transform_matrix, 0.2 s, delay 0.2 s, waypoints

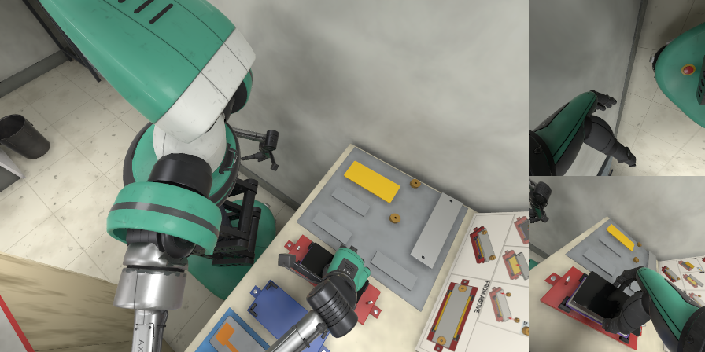R 402 -206 928, 0 0 -100, 53 85 1, 63, tips 15 6 125, 24 83 125, 6 84 125, -10 42 56, -22 41 51. L 96 308 605, -80 -2 -60, -51 -51 69, 96, tips 15 12 123, 21 -106 124, 4 -106 125, -13 -107 122, -28 -104 102. Base. Camera 275 -340 1574, -10 50 -86, 99 13 -4
right matrix: -0.849 0.528 0.003 0.402 0.528 0.849 0.004 -0.206 0.000 0.005 -1.000 0.928; gripper: 0.063; thumb: 0.015 0.006 0.125; index: 0.024 0.083 0.125; middle: 0.006 0.084 0.125; ring: -0.010 0.042 0.056; little: -0.022 0.041 0.051
left matrix: 0.316 -0.510 -0.800 0.096 -0.862 -0.507 -0.017 0.308 -0.397 0.695 -0.600 0.605; gripper: 0.096; thumb: 0.015 0.012 0.123; index: 0.021 -0.106 0.124; middle: 0.004 -0.106 0.125; ring: -0.013 -0.107 0.122; little: -0.028 -0.104 0.102
base: 0.000 0.000 0.000

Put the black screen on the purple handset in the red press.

right matrix: -0.854 0.521 0.007 0.402 0.521 0.854 0.005 -0.207 -0.004 0.008 -1.000 0.902; gripper: 0.049; thumb: 0.016 0.022 0.123; index: 0.023 0.075 0.124; middle: 0.006 0.078 0.125; ring: -0.010 0.043 0.056; little: -0.022 0.042 0.051
left matrix: 0.317 -0.515 -0.797 0.096 -0.866 -0.499 -0.022 0.308 -0.386 0.697 -0.604 0.605
